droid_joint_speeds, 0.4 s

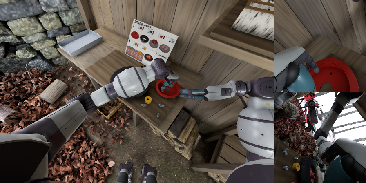R joints 5 31 19 123 -78 92 80, 450 -259 1051, 52 51 -69, -43 85 30, 119, tips 21 -14 152, 30 130 154, 6 130 155. L joints 50 15 -61 100 34 -70 16, 595 -180 900, 1 0 -100, -64 77 0, 59, tips 21 -4 153, 21 -113 154, 9 -54 93. Torso joints 560. Base. Head 5 56. Camera 111 6 1528, 56 5 -83, 9 -100 0

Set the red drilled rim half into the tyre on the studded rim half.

[0.00, 0.00, 0.00, 0.00, 0.00, 0.00, 0.00, 0.00, 0.000, 0.000, 0.000, 0.000, 0.000, 0.000, 0.000, 0.000, 0.000, -0.02, 0.00, -0.01, -0.02, -0.02, 0.03, 0.00, 0.50, 0.000, 0.000, 0.000, 0.000, 0.000, 0.000, 0.000, 0.000, 0.000, 0.000, 0.000, 0.000, 0.000, 0.00, 0.00]
